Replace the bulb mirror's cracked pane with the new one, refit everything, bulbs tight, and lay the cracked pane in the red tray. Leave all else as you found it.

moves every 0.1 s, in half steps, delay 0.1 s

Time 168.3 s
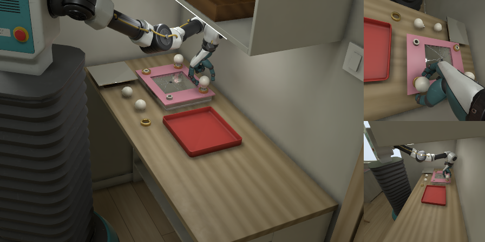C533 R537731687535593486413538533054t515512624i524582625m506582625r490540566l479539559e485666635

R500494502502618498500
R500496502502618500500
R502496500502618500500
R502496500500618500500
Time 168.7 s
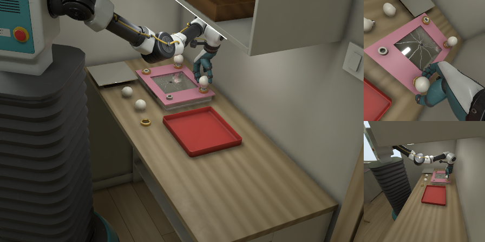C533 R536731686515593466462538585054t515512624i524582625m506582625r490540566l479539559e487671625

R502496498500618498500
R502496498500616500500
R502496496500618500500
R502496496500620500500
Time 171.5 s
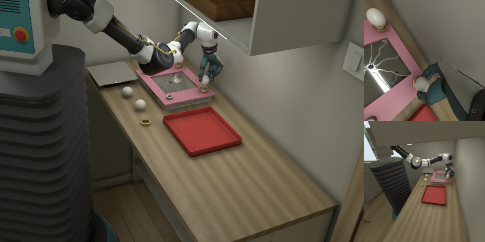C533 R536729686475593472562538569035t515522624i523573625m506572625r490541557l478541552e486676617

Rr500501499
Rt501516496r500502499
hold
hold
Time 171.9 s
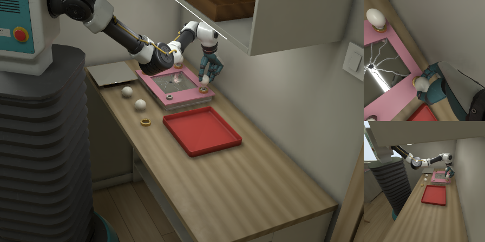C533 R536729686475593472562538569036t515522624i523573626m506572625r490543556l478542551e486675617

hold
R498496498
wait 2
R498488500
R498478496502496500500
R493468483504484502500
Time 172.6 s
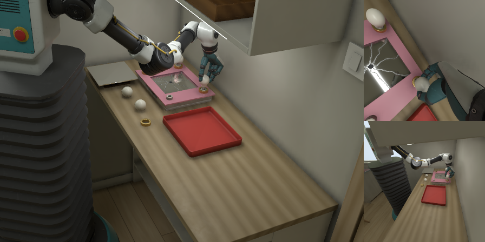C533 R536729686475593472562538569036t515522624i523573626m506572625r490543556l478542551e487675617

R489466465504468504500
R481478442505446509500t500517496i500491498
R475492425509428513500
R472504415509416517500t501520495i499489498m500490497
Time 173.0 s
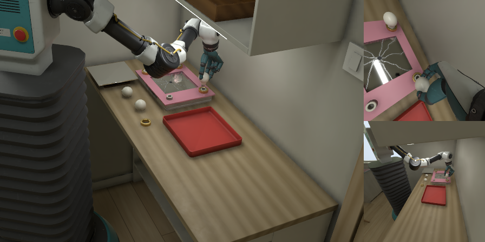C533 R534724679479593469541538583036t515522624i524573625m506572625r490543556l478542551e495670601

R472504413506414519500t502522494i499488497m500489496
R472504413502414520500t502524493
R472504415500416520500
R470504415498414520500
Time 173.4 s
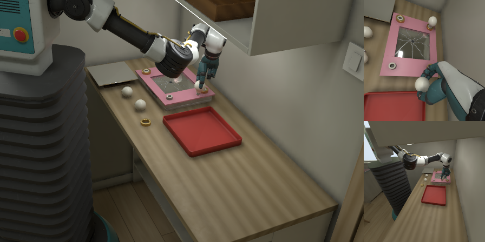C533 R530726662488592462485536592035t514522624i524572625m506572625r490543556l478542551e503658589

R470504415494416518500
R470506413492414517500
R470506413491414515500
R470506413487416515500
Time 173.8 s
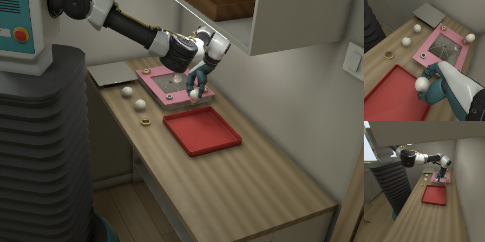C533 R525728645502590456435535567035t514522624i524573625m506572625r490543556l478542551e505654585

R470504411485414513500
R470506413483416509500
R470504411483414507500
R468506411482414504500
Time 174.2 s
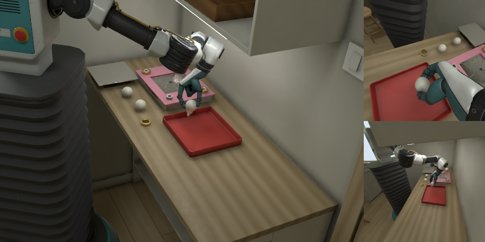C533 R520729629522586454407533518035t514522624i524573625m506572625r490543556l478542551e505652581

R468506409480414502500
R468506411480416498500
R468506409482416496500
R468508411482416494500
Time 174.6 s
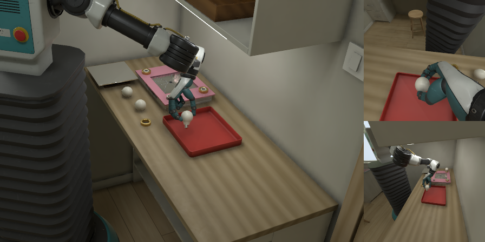C533 R516731611546581463414532461035t514522624i524573625m506572625r490543556l478542551e505646573

R468512409485416493500t503520495i498489498m500491498
R469514417487426491500t502516496i498492498m500493498
R476512428491434491500
R480512436493442489500t502518496i499490498m500491498
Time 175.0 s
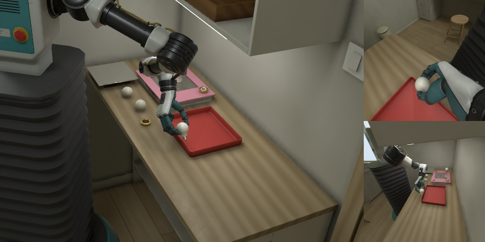C533 R511734596564576486448529420036t515522624i523573625m506572625r490543556l478542551e497649557

R482516438493444487500t502521495i499488498m500490497
R481520440493446487500t502524493i499487497m500489496
R482528450495454489500
R489538469497468492500t502523494i499488497m500490497
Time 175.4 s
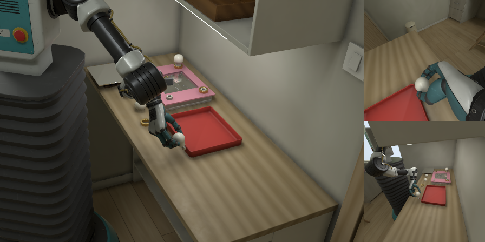C533 R508737584570571508483528406035t515522624i524573625m506572625r490543556l478542551e473660537

R491544487499484494500t501511498i499495499m500495499
R490540499t500499500i500501500m500501500
R487528507t500499500i500501500m500501500
R485522507500500500500
